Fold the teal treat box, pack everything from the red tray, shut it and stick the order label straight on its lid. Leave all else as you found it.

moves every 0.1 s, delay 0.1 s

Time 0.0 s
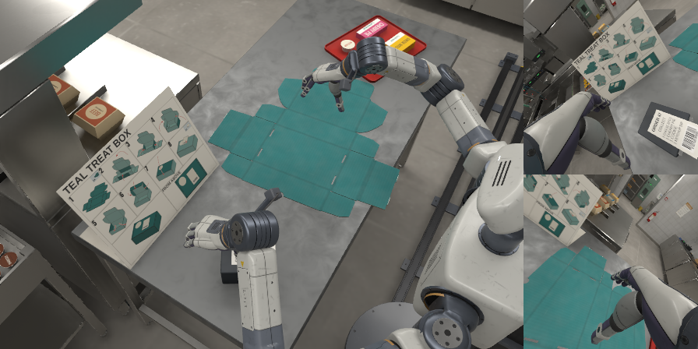C554 R546732485500600500415500552096t515488623i521606624m504606625r487607622l472604602e632730498 L481731370500600500586500448096t515512623i521394624m504394625r487393622l472396602e513727287

hold
R500499500 L500499500
R500496500e500496500 L500496500e500496500
R500491500e500491500 L500491500e500491500
R500487500e500486500 L500486500e500486500
R500483500e500483500 L500483500e500482500
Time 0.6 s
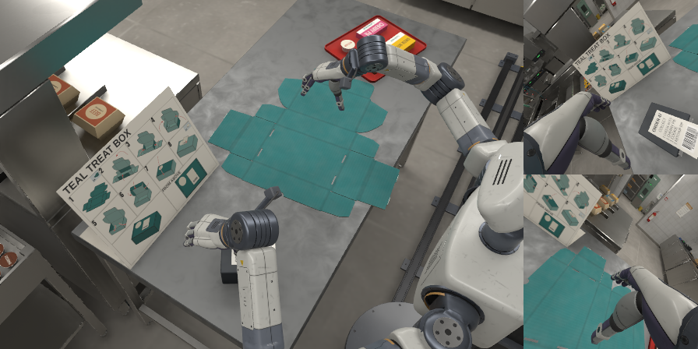C554 R546730485500600500415500552096t515488623i521606624m504606625r487607622l472604602e632728498 L481729370500600500586500448096t515512623i521394624m504394625r487393622l472396602e513725287

R500479500e500479500 L500479500e500479500
R500476500e499476500 L500476500e500477501
R500475500e499477500 L501475500e499478502
R500474500e498477500 L500475500e499477502
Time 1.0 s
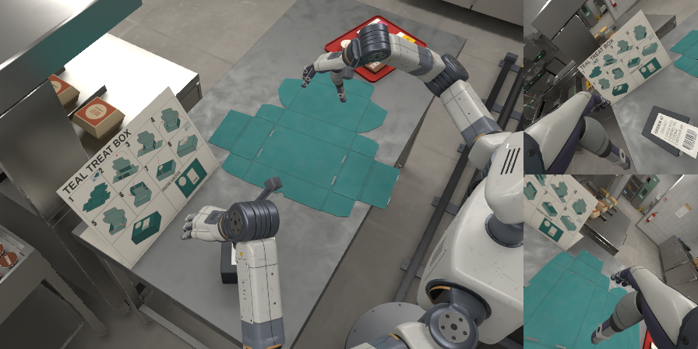C554 R546722485500600500415500552096t515488623i521606624m504606625r487607622l472604602e632719498 L481720370500600500585500448096t515512623i521394624m504394625r487393622l472396602e513717288

R500477500e500477500 L500477500e500477500
R500477500e500477500 L500477500e500477500
R500477500e500478500 L500478500e500478500
R500478500e500479500 L500479500e500479500
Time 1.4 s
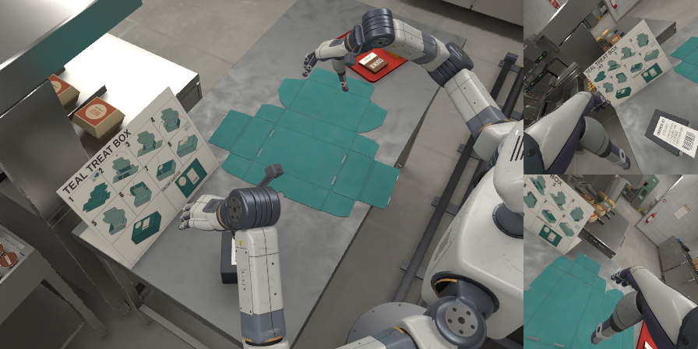C554 R546711485500600500415500552096t515488623i521606624m504606625r487607622l472604602e631709498 L481710370500600500585500448096t515512623i521394624m504394625r487393622l472396602e513707288

R500479500e500479500 L500479500e500479500
R500480500e501479500 L500480500e500479499
R500478500e501478500 L500478500e500478499
R500478500e501478500 L500478499e500478499
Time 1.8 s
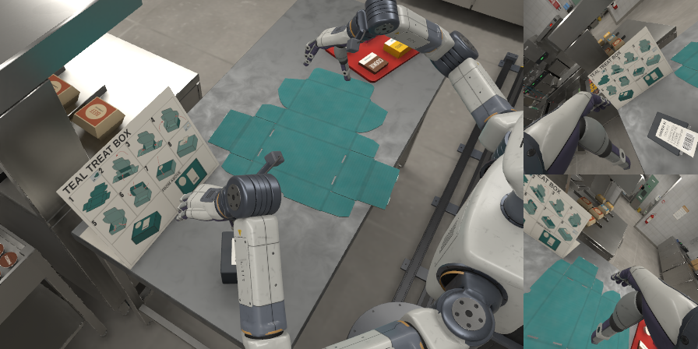C554 R546702485500600500415500552096t515488623i521606624m504606625r487607622l472604602e631700498 L481701370500600500585500448096t515512623i521394624m504394625r487393622l472396602e513698288

R500477500e500477500 L500477500e500477500
R500477500e500477500 L500477500e500476500
R500477500e500477500 L500477500e500476500
R500477500e500476500 L500476500e500476500
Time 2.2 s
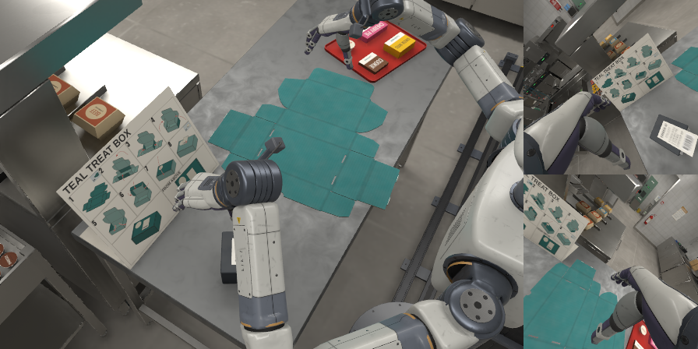C554 R546692485500600500415500552096t515488623i521606624m504606625r487607622l472604602e631691498 L481691370500600500586500448096t515512623i521394624m504394625r487393622l472396602e513688288

R500476500e500476500 L500476500e500476500
R500476500e500477500 L500477500e500477500
R500477500e500477500 L500478500e500477500
R500478500e501478500 L500478500e500478500
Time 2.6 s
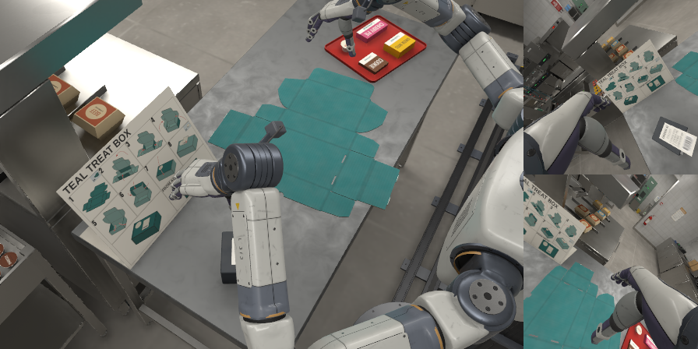C554 R546682485500600500415500552096t515488623i521606624m504606625r487607622l472604602e631680498 L481681370500600500586500448096t515512623i521394624m504394625r487393622l472396602e513678288

R500479500e500479500 L500478500e500479500
R500480500e500480500 L500479500e500480500
R500480500e500480500 L500480500e500480500
R500480500e500480500 L500481500e500481500
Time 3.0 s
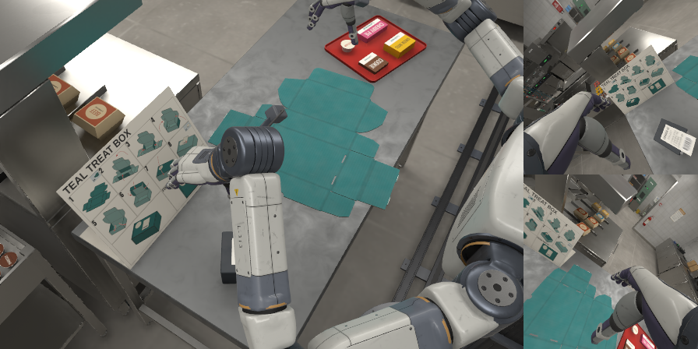C554 R546673485500600500415500552096t515488623i521606624m504606625r487607622l472604602e631672498 L481672370500600500585500448096t515512623i521394624m504394625r487393622l472396602e513669288

R500481500e500481500 L500481500e500481500
R500482500e500481500 L500481500e500481500
R500483500e501482500 L500482500e500481499
R500486500e502483501 L500486500e501482497
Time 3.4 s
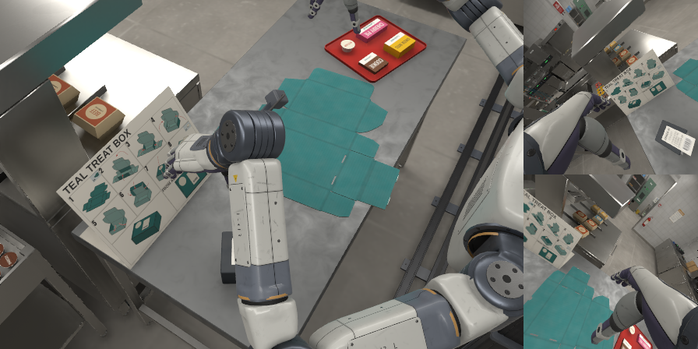C554 R546665485500600500415500552096t515488623i521606624m504606625r487607622l472604602e631663498 L481664370500600500586500448096t515512623i521394624m504394625r487393622l472396602e513661288

R500490500e503488500 L500491500e500488499
R500495500 L500496500e500495500
R500499500 Le500499500
hold
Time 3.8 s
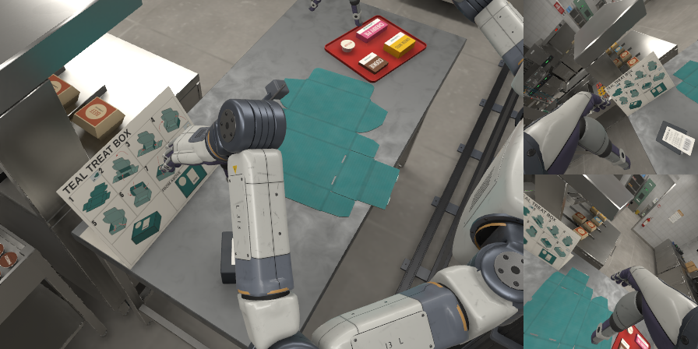C554 R546661485500600500415500552096t515488623i521606624m504606625r487607622l472604602e632658498 L481660369500600500586500448096t515512623i521394624m504394625r487393622l472396602e513656287

hold
hold
hold
L500499500 B500496500
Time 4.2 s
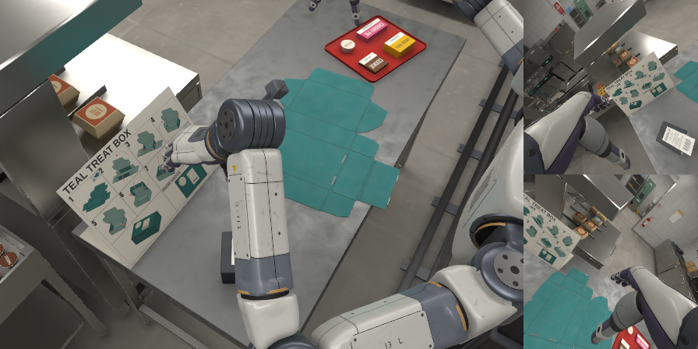C554 R546661485500600500415500552096t515488623i521606624m504606625r487607622l472604602e632658498 L481660370500600500586500448096t515512623i521394624m504394625r487393622l472396602e513656287

B500485500
B500470500
B500457500
B500447499
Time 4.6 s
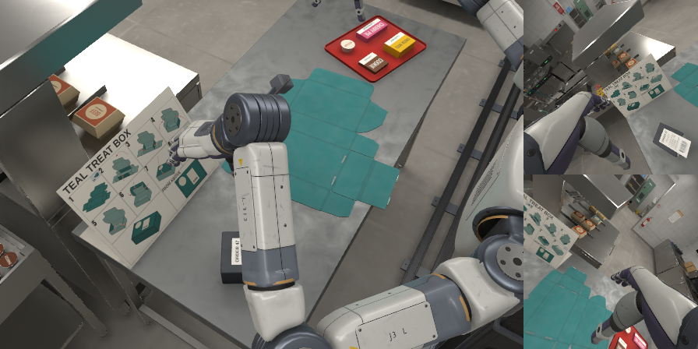C554 R550660491500600501415500552096t515488623i521606624m504606625r487607622l472604602e635658503 L484660375501600501586500448096t515512623i521394624m504394625r487393622l472396602e517655293

B500442499
B500441500
B500445500
B500452500
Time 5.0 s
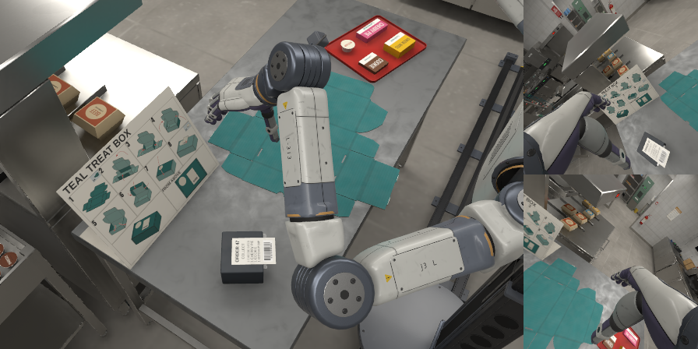C554 R565661515500600500415500552096t515488623i521606624m504606625r487607622l472604602e648658524 L499659400500600500585500448096t515512623i521394624m504394625r487393622l472396602e529655314

B500463500
B500476500
hold
hold
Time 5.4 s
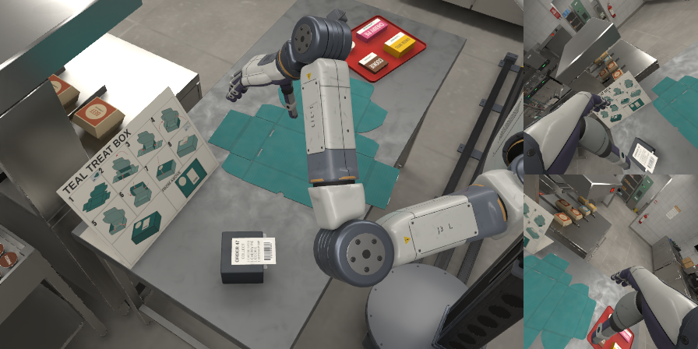C554 R573661528500600499415500552096t515488623i521606624m504606625r487607622l472604602e657658539 L507659412500600499585500448096t515512623i521394624m504394625r487393622l472396602e538655328

hold
hold
hold
hold
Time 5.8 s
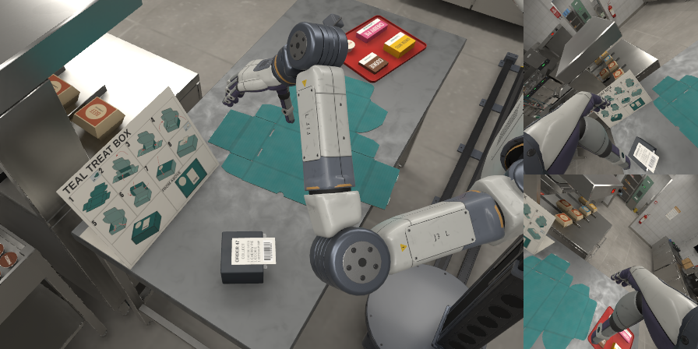C554 R571661525500600500415500552096t515488623i521606624m504606625r487607622l472604602e657658539 L505660409500600500585500448096t515512623i521394624m504394625r487393622l472396602e538655328

hold
hold
hold
hold
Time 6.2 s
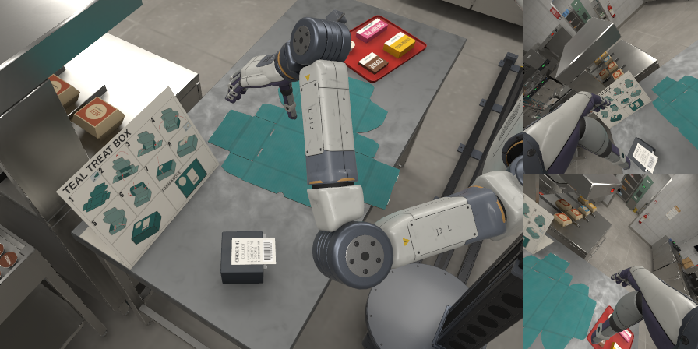C554 R572661527500600500415500552096t515488623i521606624m504606625r487607622l472604602e657658539 L506660411500600500585500448096t515512623i521394624m504394625r487393622l472396602e538655329

hold
Lt505497501i500497499m500499500
Lt534476502i501487494m500492499r500497499
Lt556446489i503478488m500478495r499488496l498496497
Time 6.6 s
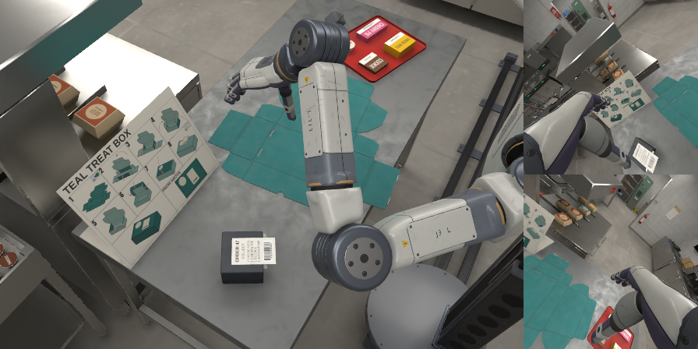C554 R572661526500600500415500552096t515488623i521606624m504606625r487607622l472604602e657658539 L506660411500600500585500448096t519510624i521392624m504393625r487393622l472396602e538655328

Lt551421468i505469477m500465486r497476488l494493495
Lt514414454i504475480m500469484r496473484l491487489
Lt485436462m500481487l491485486
Lt479465478i501494494m500490491r498490492l494489489
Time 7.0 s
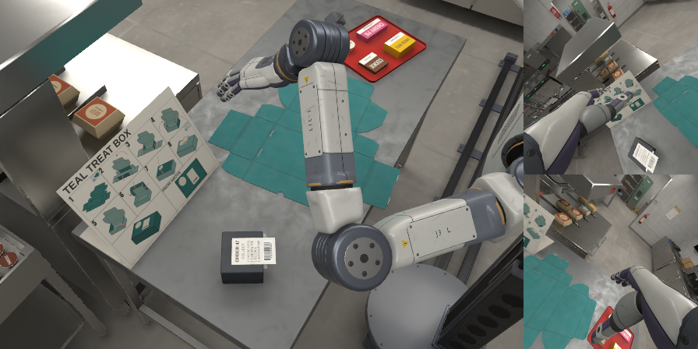C554 R571661526500600500415500552096t515488623i521606624m504606625r487607622l472604602e657658539 L506660411500600500585500448045t576419588i526361603m504355611r484366608l465388597e538655328

Lt488487492i501500499m501496496r499496496l497495494
Lt497503506i502506505m501523515r500508506l498498498
Lt493512514i502516514m501580516r503554519l502521512
Lt485518517i502524517m501605476r506595493l510563507
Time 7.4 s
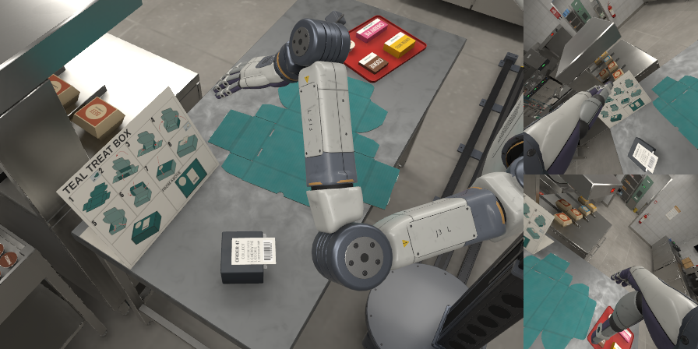C554 R572661526500600500415500552096t515488623i521606624m504606625r487607622l472604602e657658539 L506660411500600500585500448021t558400579i527363604m505366617r483367608l461383592e538655329

Lt476518513m501576441r506586452l516578475
Li501511506r503543440l511553451
Lt491506502i500508504r501507463l507515460
Lt498502499m500500494l503500483
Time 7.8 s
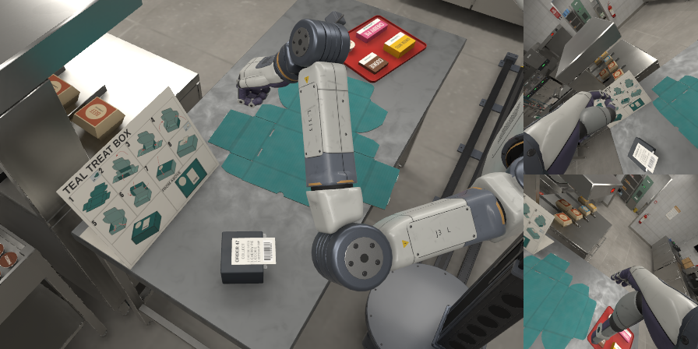C554 R572661526500600500415500552096t515488623i521606624m504606625r487607622l472604602e657658539 L506660411500600500585500448000t534419595i529385619m506460568r490463566l477464564e538655328

Lt500502500r500500496l501499495
Rt505503501i500503499 Lt500502500
Rt534524502i501513494m500508499r500503499 Lm500500499
Rt557554489i503522488m500522494r499512496l498504497 Lt499501500
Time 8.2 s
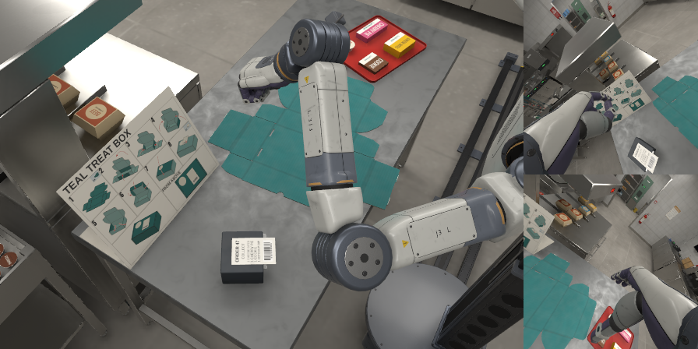C554 R571661526500600500415500552096t519490624i521608624m504607625r487607622l472604602e657658539 L506660411500600500585500448000t533422594i529390622m506460565r490463559l478463555e538655328

Rt552579468i505531477m500535486r497524488l494507495
Rt514587454i504523481m500531484r496527484l491513489
Rt484564462m501520487r497519487l491515486
Rt477534481i501506493m501512489r498510492l494511489
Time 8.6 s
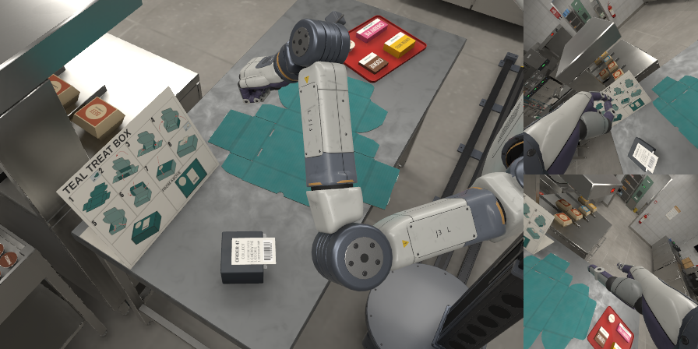C554 R572661526500600500415500552043t577583586i526637605m504644610r484634608l465612597e657658539 L506660411500600500585500448000t533422595i529390622m506460564r490463559l478463555e538655328

Rt490508497i501501499m500505495
Rt495497506i502499501m500478515r500492506l498502498
Rt492489513i503488510m500420518r503446518l502479512
Rt484484515i503482513m501394479r506405492l511436508
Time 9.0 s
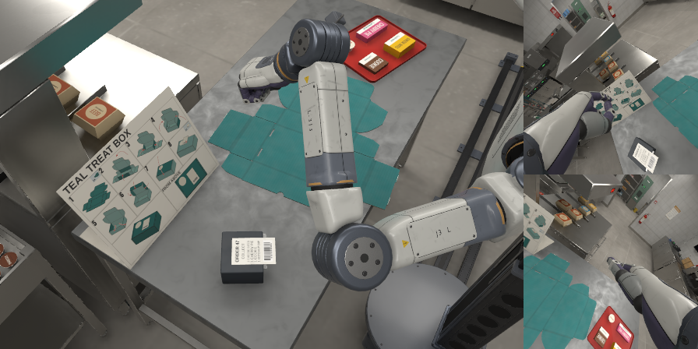C554 R572661526500600500415500552022t558598580i527636606m504636616r483633608l461618592e657658539 L506660411500600500585500448000t533422595i529390622m506460564r490463559l478463555e538655328

Rt476484512i502483511m501422441r506414451l516422475
Ri501489506m501470446r503457440l511448453
Rt491495501l507484459
Rt499498499i500498500m500500494l503500485
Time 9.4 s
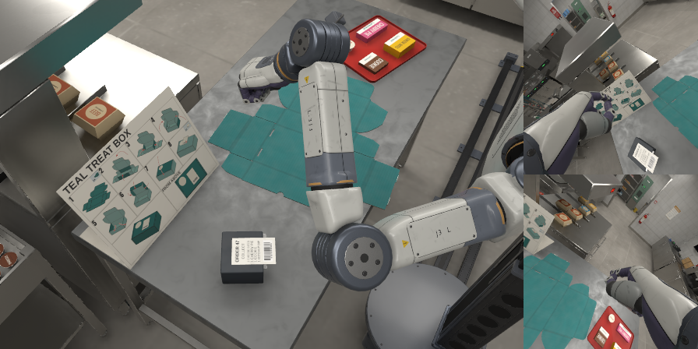C554 R572661526500600500415500552000t533581595i529612622m506540567r490537565l477537565e657658539 L506660411500600500585500448000t533422595i529390622m506460564r490463559l478463555e538655328

Rt500497500i500500499r500500497l501501495
Rt500497500l501500498
R498503497498500501500t500498500r500500499l500500498
R494507492494500502500t500499500l500500498
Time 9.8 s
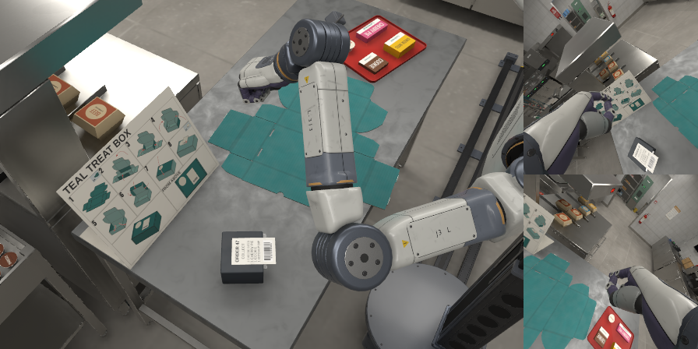C554 R571661526500600500415500552000t533578594i529607624m505540564r490537559l478537556e657658539 L506660411500600500585500448000t533422595i529390622m506460564r490463559l478463555e538655328

R490512487489500504500
R487515481485501505500e500510500
R485519475480502505500e501511500
R483521469475503506500e500516499
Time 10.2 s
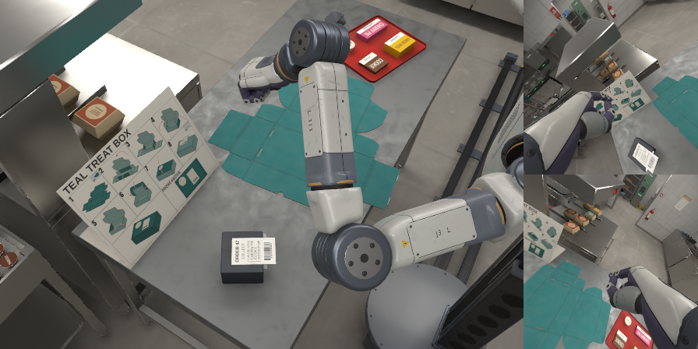C554 R567666519494598482415505553000t533578594i529607624m505540564r490537559l478537554e657661539 L506660411500600500585500448000t533422595i529390622m506460564r490463559l478463555e538656329

R482521463469504507500e502520499
R483520458464506506500e505524499
R484517457458509504500e503527497
R485513456452511501500e505530496
